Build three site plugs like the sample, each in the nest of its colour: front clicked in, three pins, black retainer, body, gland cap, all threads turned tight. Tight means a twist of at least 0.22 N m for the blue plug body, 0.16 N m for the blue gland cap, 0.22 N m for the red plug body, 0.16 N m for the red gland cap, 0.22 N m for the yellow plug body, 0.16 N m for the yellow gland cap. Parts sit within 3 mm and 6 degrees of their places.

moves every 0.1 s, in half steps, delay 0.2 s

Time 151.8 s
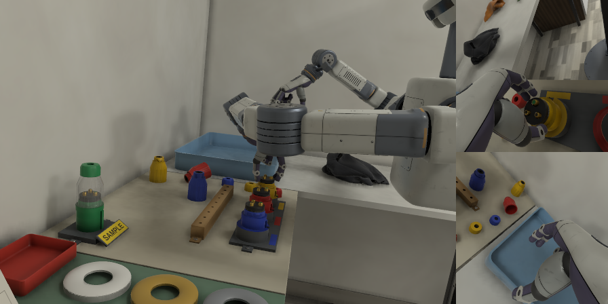C513 R558537589500600501400500496079t515499624i523593626m506593625r490540566l479540559e654526603 L537578520501600501410501457052t515486624i523420625m506419625r490458558l478459552e529530433

R412530459524530506500t500499500m500499500r500500501l500500501 L498454488500494500500i500498500m500498500r500500504l501502505
R404540457524534506500t500499500i500499500m500501500 L496456470500486500500r500500502e488476454
R402544457524534506500 L490460444500474500500r500500502l501501503e483474416
R400548455526534504500m500501500e358434485 L487460418500460500500l500500502e483472382
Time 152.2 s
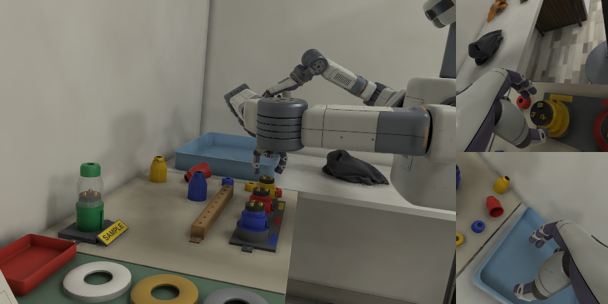C513 R545540584498599513401496511073t515503625i523592626m506591625r490540566l479539559e644518605 L537573519501600501410501456058t515490624i524417625m506416625r490459563l478460556e528527432

R400550457526534502500 L485462398500452498500r500500502e489474356
R400546457526534500500 L483460390500448498500
R404550459526534498500 L483466388500446500500
R402552461526536498500 L485466390500446500500
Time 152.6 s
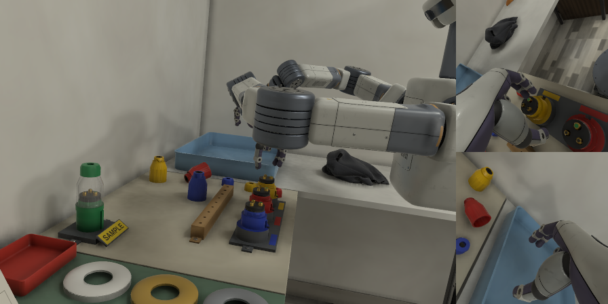C513 R523550575501595532407489536076t515501625i523592626m506592625r490540566l479539560e616505602 L534563501500600501427501431059t515490624i524416625m506416625r490459566l478461559e525522410

R402554461526534496500 L485468390500446500500r500501500e541474362
R400554461526534494500 L483470388500444498500e553472368
R402552461524534492500 L483472386500444498500e565476373
R402554461524534492500 L483472386500446498500e573482383
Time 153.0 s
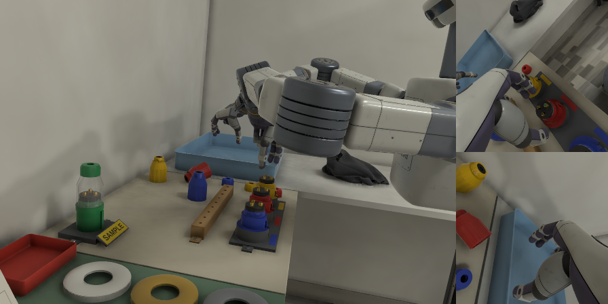C513 R503561568513587547418483555076t515501625i523592626m506592625r490540566l479539560e583501586 L531557478499600501459501409059t515490624i524416625m506416625r490460566l478461559e531517380

R412552465520530492500 L485474394498450500500
R422548471518524492500 L485476402498452500500
R438542479514520492500 L487478404498452500500
R456536486510514494500 L485476398500450500500
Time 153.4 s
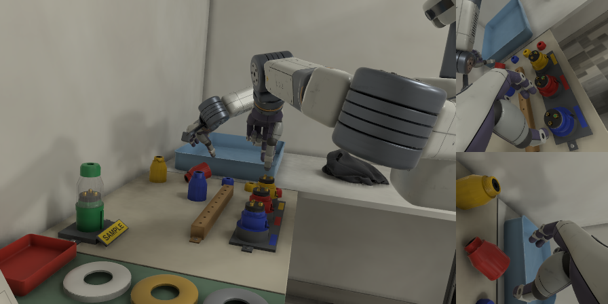C513 R487570561528579554430478568076t515501625i523592626m506592625r490540566l479539560e558510560 L528552458500600501491501400059t515490624i524416625m506416625r490460566l478461559e545513356

R474526492506508498500 L485474390500446500500
L485472388498446498500
L485472390498446498500
R500500502500500500500 L483474390498446500500
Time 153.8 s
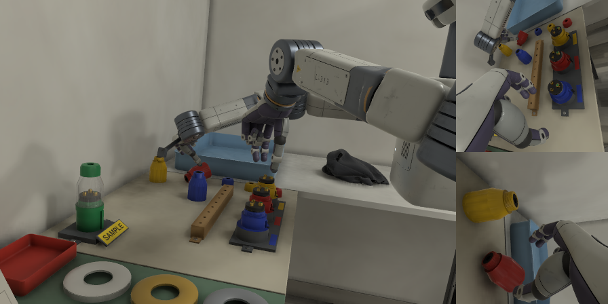C513 R477577557538573557437475574076t515501625i523592626m506592625r490540566l479539560e550522539 L524546434499600501532501405059t515490624i524416625m506416625r490460566l478461559e563514340

L483476388498446500500
L483478386498444500500
L483480390500446500500
L485482398500450500500
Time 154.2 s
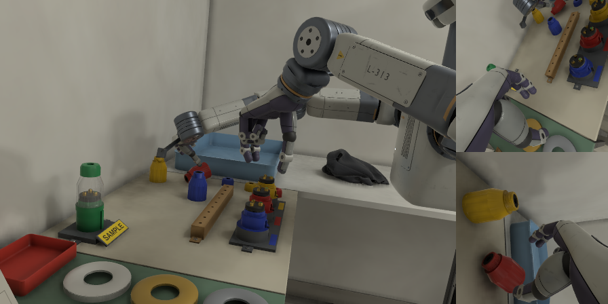C513 R477577558538573557437475574076t515501625i523592626m506592625r490540566l479539560e550523538 L521541411500600500565500424059t515490624i524416625m506416625r490460566l478461559e581517330

L487488412498458500500
L491498438498470500500
L494504464498482500500
L496504484
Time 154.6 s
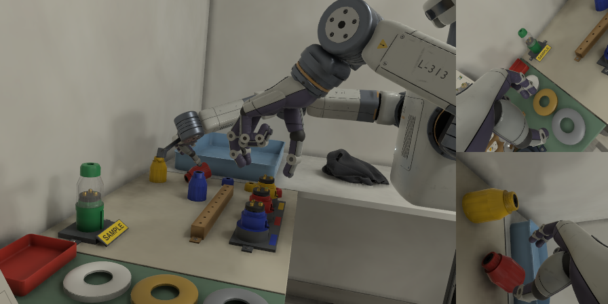C513 R477577557538573557437475574076t515501625i523592626m506592625r490540566l479539560e550523538 L518538391500600500586501450059t515490624i524416625m506416625r490460566l478461559e594520327

L498500496500498500500
hold
hold
R506514506t500504500i500496500m500495500 L500500500
R512528512
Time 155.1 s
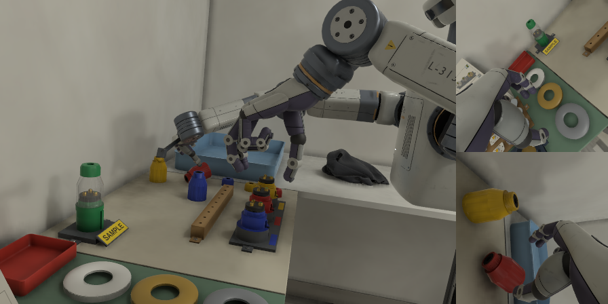C513 R477577558538573557437475574076t515501625i523592626m506592625r490540566l479539560e550523538 L518538388500600500589500455059t515490624i524416625m506416625r490460566l478461559e596521326

R516540518m500495500
R516542520t500504500i500496500m500497500e508510520
R518544520i500499500r500500499e508510518 Le496504500
R518542518t500513500i500494500m500493499r500500498l500500498
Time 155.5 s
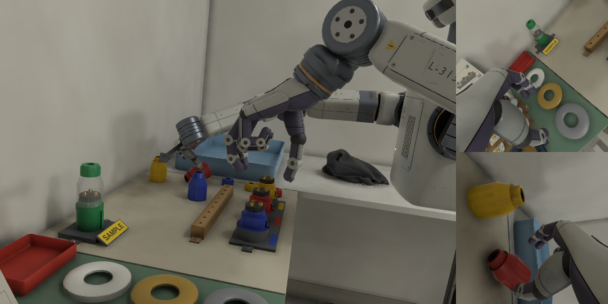C513 R479582559538573557437475574068t515505625i523589626m506588625r490540566l479539560e551525541 L518538388500600500589500455059t515490624i524416625m506416625r490460566l478461559e596521326

R516534516498500500500t500504500i500498500m500497500r500500499l501500500
R510526512t501514499i500492500m500492499r500501498l500500498
R506514508t500502500i500496500m500495501r500500501l500500501
R502508502t500498500i501500500m500500501
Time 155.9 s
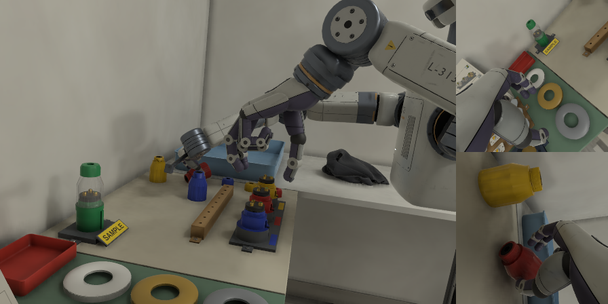C513 R483590563538573557437475574055t515513625i523584626m506582625r490540565l479539559e552527545 L517538388500600500589501455059t515490624i524416625m506416625r490460566l478461559e596522326

Rt501509499i500495499m500494499r500500501l501500500
Rt502523496i499489499m500489497r500500497l501500497
Rt503532492i499484498m500484495
Rr500500497
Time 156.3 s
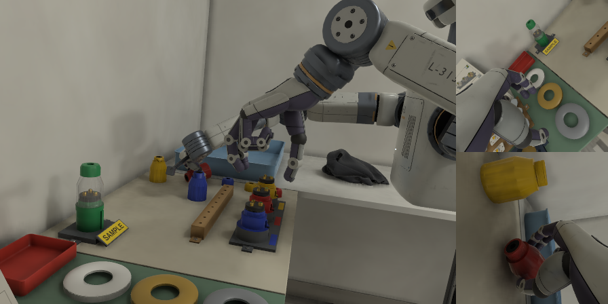C513 R483592564537574556437475574053t515514625i524583626m506582626r490540566l479539559e552528546 L518538388500600500589501455059t515490624i524416625m506416625r490460566l478461559e596522326

Rt504532492i499483498m500482496r500500497l500500498
Rl500500498
Rr500500497l500501498
Rr500500497l500501498
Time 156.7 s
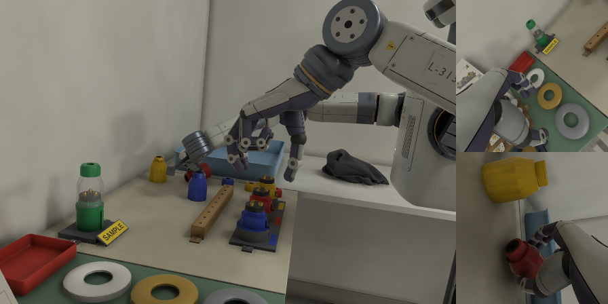C513 R483592564537574556437475574050t514516624i524582625m506581625r490540562l479539556e552528546 L518538388500600500589501455059t515490624i524416625m506416625r490460566l478461559e596522326

hold
R500490500r500501498l500501498
R500468500
R504434496498496502500
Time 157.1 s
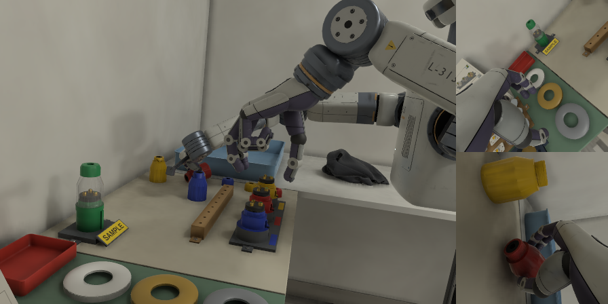C513 R483592564537574556437475574050t514516624i524581625m506581625r490540559l479540553e552528546 L518538388500600500589501455059t515490624i524416625m506416625r490460566l478461559e596522326

R512406484492486508500m500484496r499501499l500501499
R522400472484474514500e539408582
R532418460474462520500e557412597
R540436450468452522500r500501499e571428601
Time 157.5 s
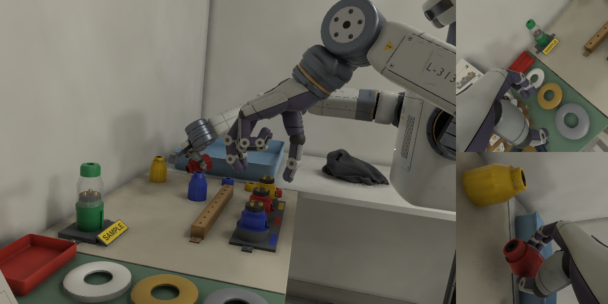C513 R484581563534576556435476572050t516516625i524581625m506580625r490541557l478541552e554520552 L517538388500600500589500455059t515490624i524416625m506416625r490460566l478461559e596522326

R547450442460444522500
R551460436452438520500
R551470436448436516500
R551480436446434512500
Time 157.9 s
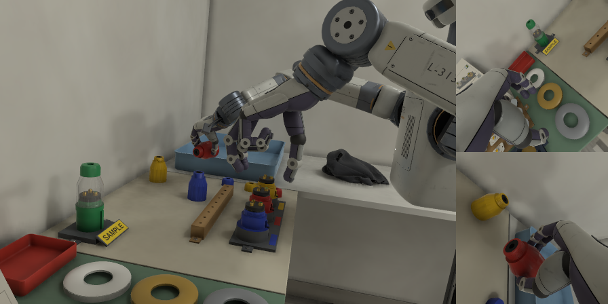C513 R490567553505589545418478552050t516516625i524581625m507580625r490542556l478542551e568505572 L517539388500600501589500455059t515490624i524416625m506416625r490460566l478461559e596522326

R549488434444434506500e599524577
R547494436442434499500e589526561
R543498436444434496500e568524541
R539500438446436492500e544536526
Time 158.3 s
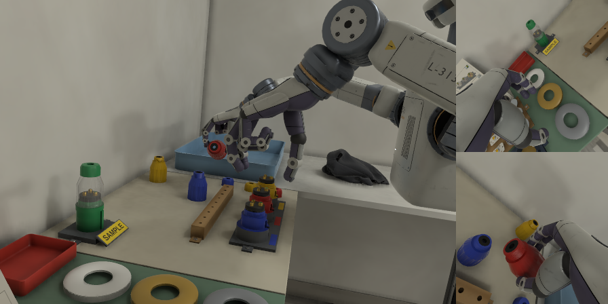C513 R499563541485598512404483523050t516516625i524581625m507580625r490542556l478542551e588507591 L518538388500600501589501455059t515490624i524416625m506416625r490460566l478461559e596522326

R533502442450438486500e518560514
R526502444452442482500e496584504 Le498502500
R529506442452440476500e472590488
R531506434452436472500
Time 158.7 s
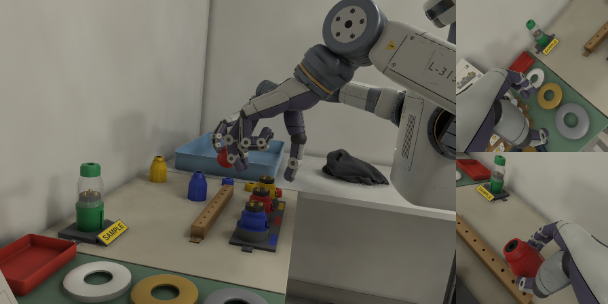C513 R509563524498594467403490478050t516516625i524581625m507580625r490542556l478542551e598514597 L518538388500600500589501455059t515490624i524416625m506416625r490460566l478461559e596522326

R533506430456436466500
R533508424460434462500
R533508422464434458500
R533510422470436454500
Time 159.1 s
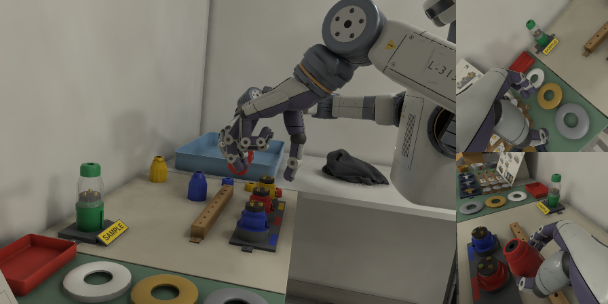C513 R517563511535577446420495441050t516516625i524581625m507580625r490542556l478542551e589530593 L518538388500600500589500455059t515490624i524416625m506416625r490460566l478461559e596521326

R531510430478442456500 L500500500
R527512442484452464500e433542409
R520516462492468474500e459536434
R510518480496484486500
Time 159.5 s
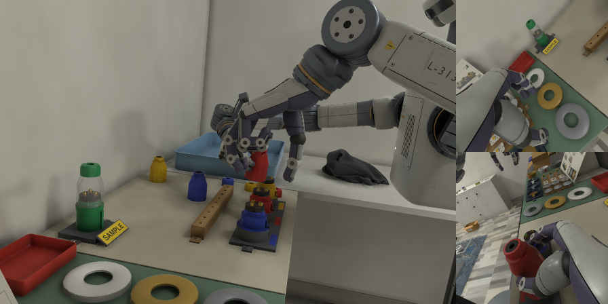C513 R525563496577548458452499412050t516516625i524581625m507580625r490542556l478542551e571541575 L517538388500600500589500455059t515490624i524416625m506416625r490460566l478461559e596521326

R504514494500494494500
hold
hold
R500500500500500502500
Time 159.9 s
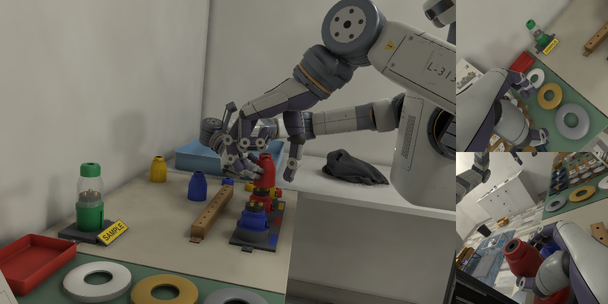C513 R528566491588536469466500406050t516516625i524581625m507580625r490542556l478542551e565546565 L517538388500600500589500455059t515490624i524416625m506416625r490460566l478461559e596521326

hold
hold
R498502504500500504500
R498504506502500506500
R498510506502500506500
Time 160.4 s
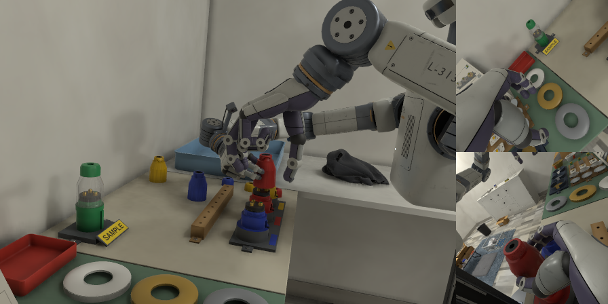C513 R528566491588537469467500406050t516516625i524581625m507580625r490542556l478542551e565546565 L517538388500600500589500455059t515490624i524416625m506416625r490460566l478461559e596521326

R500516504
R500522502500500502500
R500524500
R500524500
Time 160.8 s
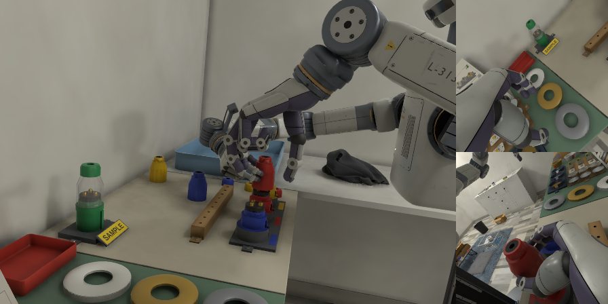C513 R528568492586540469467500406050t516516625i524581625m507580625r490542556l478542551e566546566 L518538388500600500589500455059t515490624i524416625m506416625r490460566l478461559e596521326

R500522500
R500514500
hold
hold
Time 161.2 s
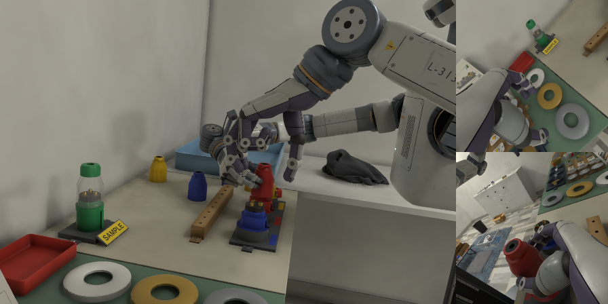C513 R528573492586541469467499406050t516516625i524581625m507580625r490542556l478542551e566549565 L517538388500600500589500455059t515490624i524416625m506416625r490460566l478461559e596521326

Rt501517497i499492499m499491498
Rt499500500i500499500m500499500
Rt500498500i500502500m500502500
Rt500496500i500504500m500504500
Rt500489500i500510500m500510500r500499502l500499501
Rt499487499i499512500m500512500r500497503l501497503
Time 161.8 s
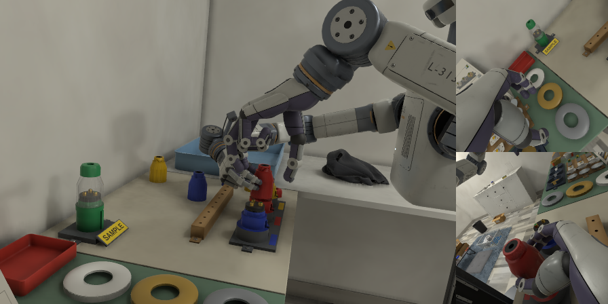C513 R528574492586541469467499406054t516513625i524583625m507582625r490542556l478542551e566549565 L518538388500600500589500455059t515490624i524416625m506416625r490460566l478461559e596521326

Rt499492500i499505500m500506500r500499506l500499503
Rr500499504l501498505
Rt500501500i500497500m500498500r500500504l500499504
Rl501499504
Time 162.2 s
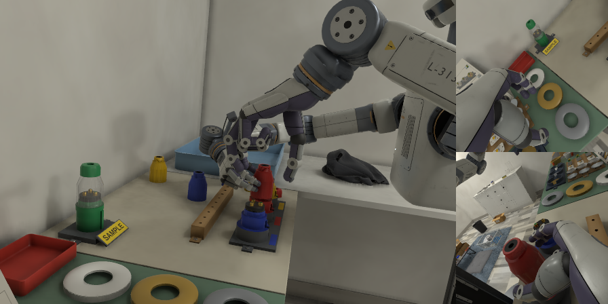C513 R528574492586541469467500406076t515502624i524593626m507592625r490540561l478540554e566549565 L518538388500600500589500455059t515490624i524416625m506416625r490460566l478461559e596521326

R500498500r500500502
Rr500500502
R500498498502492506500r500500502l500500501
R502496496504478518500
R502494492506464528500
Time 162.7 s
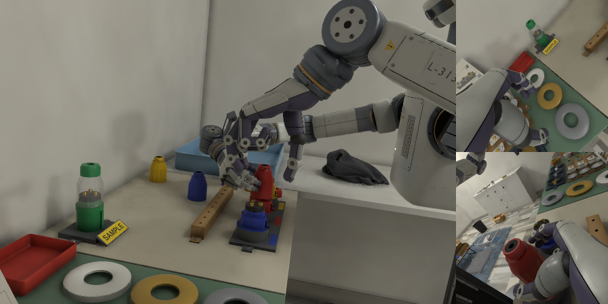C513 R528574492586541469467500406073t515503624i524590626m507591625r490540564l479539558e566549565 L517538388500600500589500455059t515490624i524416625m506416625r490460566l478461559e596521326

R504494490508456534500e462462460
R504494490506452538500e466460462
R504494492502450540500e476464468
R506496494498450538500e482474472
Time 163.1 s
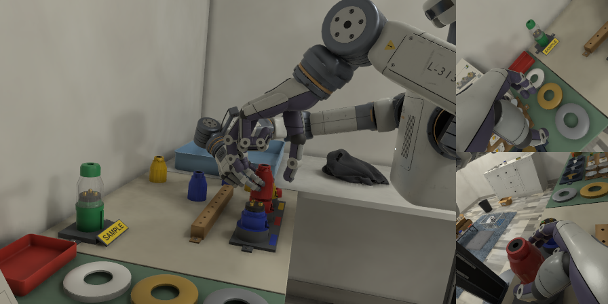C513 R528573492582556489488499401073t515503624i524590626m507591625r490540565l479539559e561544559 L517538388500600500589500455059t515490624i524416625m506416625r490460566l478461559e596521326

R508496494494452538500
R508494496490452538500
R508494496488450538500
R508496498484450536500e496480500
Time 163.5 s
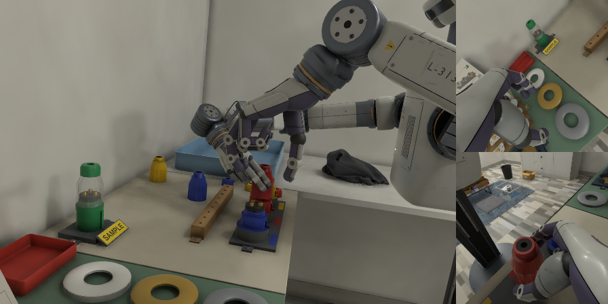C513 R529573491563576514523499403073t515503624i524590626m507591625r490540565l479539559e556538553 L517538388500600500589500455059t515490624i524416625m506416625r490460566l478461559e596522326

R508496498482452534500
R508498500478452532500t500505500i500496500m500495500
R508498500476452530500
R508498502474452528500t500501500i500501500m499500500
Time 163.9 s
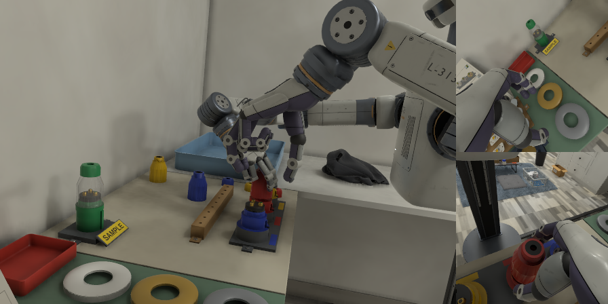C513 R529573491534591522555500416073t515503624i524590626m507591625r490540565l479539559e556535553 L518539388500600500589500455059t515490624i524416625m506416625r490460566l478461559e596522326

R508498502472452524500t500509500i500496500m499496500r500501500e508502516
R506498502472456520500t500505500m500495500r500500501e508494518
R504498502476462516500i500489500m500490500
R502500502484476510500t500504500i500496500m500495500
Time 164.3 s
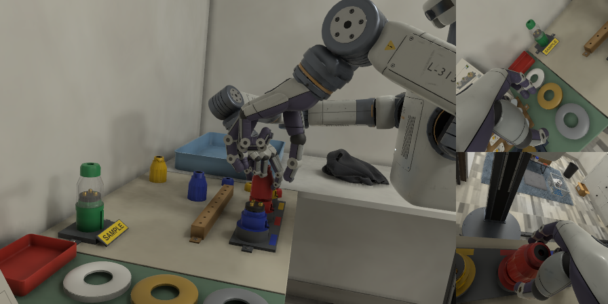C513 R530573491509599512580500440066t515507624i524588626m506588625r490540565l479539559e557535556 L518538388500600500589500455059t515490624i524416625m506416625r490460566l478461559e596522326

R502502502492488504500i500495500m500495500
Ri500498500m500498500
R500500500t500516498i499491499m500492498r500501498l500500498
Rt501528495i499486498m500486496r500500497l501500497
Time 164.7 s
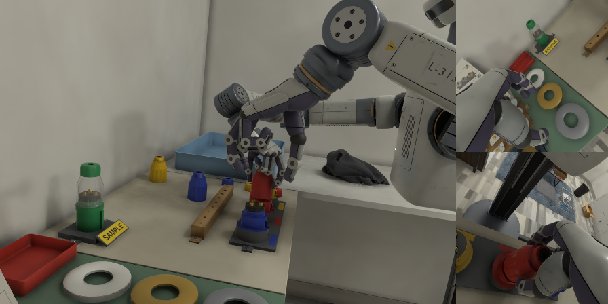C513 R530573491500600500590500456053t516512624i524581626m506581626r490540566l479539559e558535558 L518538388500600500589501455059t515490624i524416625m506416625r490460566l478461559e596521326

R500500500500504500500t502537490i498481496m500481494
R500500500500526500500t503543486i498478495m500479493r500500497l501501497
R500500500500552500500i498477495m500478493r500500497
R500500500500582500500t503539488i498479496m500480494r500500497l500500498e539504564
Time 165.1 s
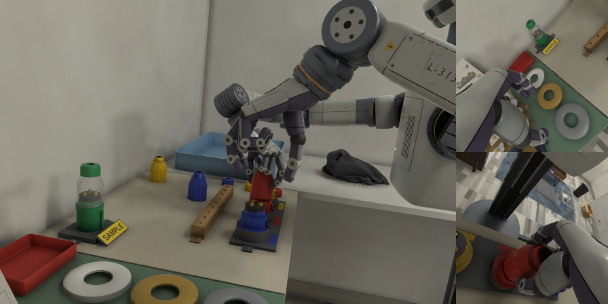C513 R530573491500600500590500456050t515514624i524579625m506579625r490540564l479539557e558535558 L517538388500600500589500455059t515490624i524416625m506416625r490460566l478461559e596521326

R500500500500604500500t503532492i498483497m500483496r500500497l500500498
R500500500498614500500t502524495i498487498m500487497l500500498
R500500500498614500500t502517497i498490499m500490498r500501497l500501498
R500500500498612500500t502513498i498493499m500492499l500501498e557486565
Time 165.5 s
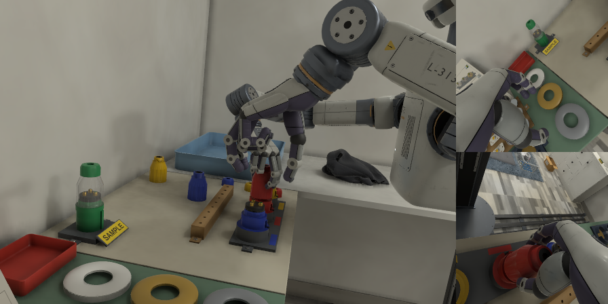C513 R530573491500600501547501412049t515514624i525579625m506579625r490540560l479540554e565536569 L518538388500600500589501455059t515490624i524416625m506416625r490460566l478461559e596522326

R500500500498606500500t502509499i498495499m500494499r500501498
R500500500498600500500t502509500i499495500r499501499l500501499
R500500500498598498500t502513499i499493500m500492499e520494518
R500500500500598498500t503523497i499489499m500488498r499502500
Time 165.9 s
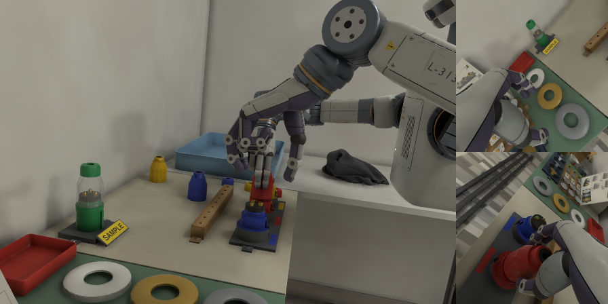C513 R530573491500600500472500404051t515513624i524579625m506579625r490541557l479541552e576535582 L518538388500600501589501455059t515490624i524416625m506416625r490460566l478461559e596522326

R502500500500600500500t504534492i498483497m500483496
R502500498500602500500t504534491i498482496m500482495r500501499
R500500498500608498500t504532492i498483497m500483495
R500500498502614498500t504528494i498485498m500485496
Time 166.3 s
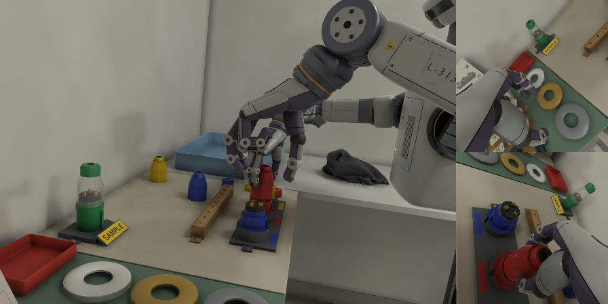C513 R530573491500600500417500444050t515514624i524579626m506579626r490543557l478541551e578534584 L517538388500600500589500455059t515490624i524416625m506416625r490460566l478461559e596522326

R500500498502618498500t504524495i498487498m500487497r500501499e425508409
R500502498502614500500t503518497i498490499m500490498e425470403
R500500498502598500500t503514498i498492499m500492498e437442417
R500500498504576498500t502509499i499495499m500495499e453434436
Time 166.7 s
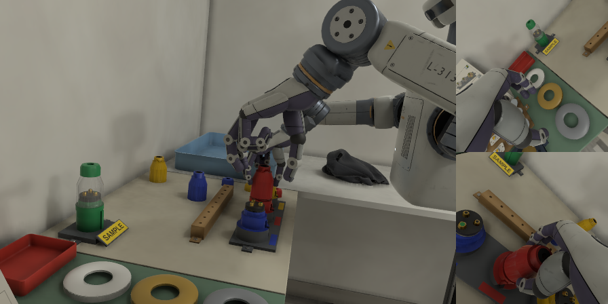C513 R530573491501600499400501509050t515514624i525579626m506579625r490543556l478541551e567536572 L517538388500600500589500455059t515490624i524416625m506416625r490460566l478461559e596522326

R500500498504544498500t501503500i500498500m500498500e472448458
R500500498502516498500t500499500i500501500m500501500e488464480
R500500500502482498500t501498500i500503500m500503500
R500500500502450498500t501496500i500505500m500505500
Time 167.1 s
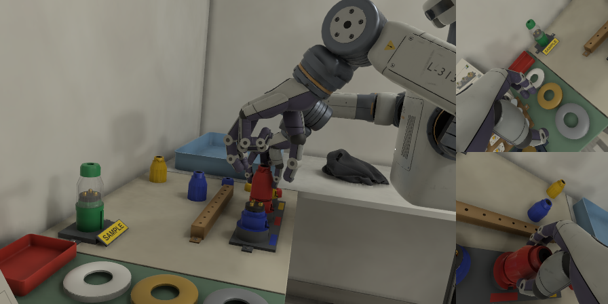C513 R530573491499600499419500559052t514512624i524580625m506580626r490543556l478541551e558525559 L517538388500600500589500455059t515490624i524416625m506416625r490460566l478461559e596522326

R500500500500418498500t501494500i500506500m501506500r500499502l500500503e541486568
R502500502500396500500t500496500i500503500m500503500r500497504l500499503
R502500504500384500500t500499500r500498507l501498506e575490597
R502500502500384500500t500501500m500499500
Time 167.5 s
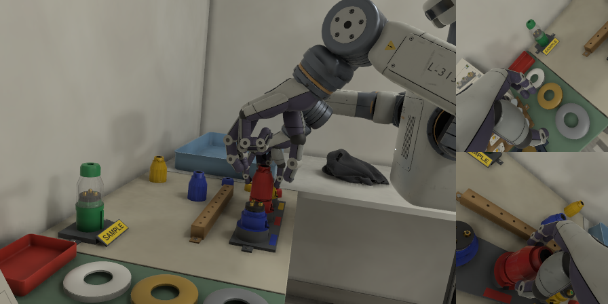C513 R530573490501600500403501523063t515508624i524585626m506586626r490543557l478541552e561522566 L517538388500600501589501455059t515490624i524416625m506416625r490460566l478461559e596522326

R500498500498392502500r500500504l500500503
R500500500498402502500t500501500r500500502l500500502
R498500502498408500500r500500502l500500502
R498500502498414500500r500500502
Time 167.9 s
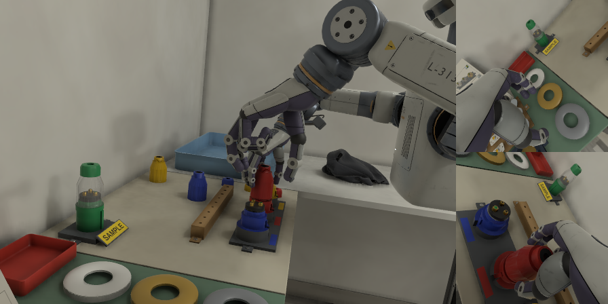C513 R531573491501600501411501455063t515508624i524585625m506586626r490541563l479540557e575520582 L518538388500600500589501455059t515490624i524416625m506416625r490460566l478461559e596522326

R496498500498418500500i499499500
R498500500500416500500r500499501
R498500500500410500500e476552478
R500502500500404500500
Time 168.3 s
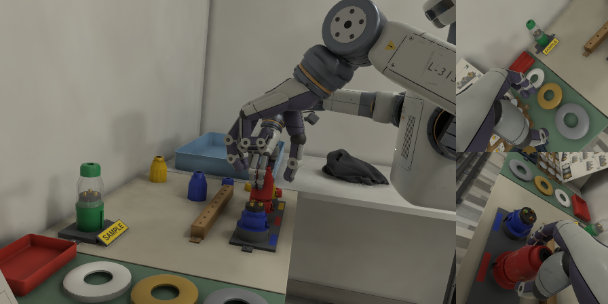C513 R530573491501600500459500409062t515508624i524585625m506585626r490541566l478539559e578521585 L518538388500600500589501455059t515490624i524416625m506416625r490460566l478461559e596522326

R500502500500396500500
R498500500500386502500
R500500498500382500500
R500500498500388500500t500505500i500495500m500495500e439492415
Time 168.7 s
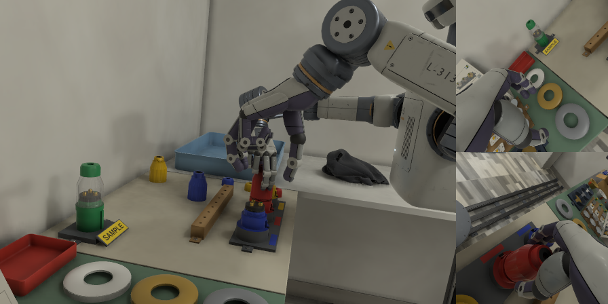C513 R530573491500600500527500404062t515508624i523585625m506585626r490540566l478539559e571530578 L517538388500600500589500455059t515490624i524416625m506416625r490460566l478461559e596522326

R500500498500404500500
R500500500502428502500t500505500i500495500m500495500e464480444
R502502502502460500500t500504500i501500500m500495500
Rt500513499i500495500m500494499r500500499
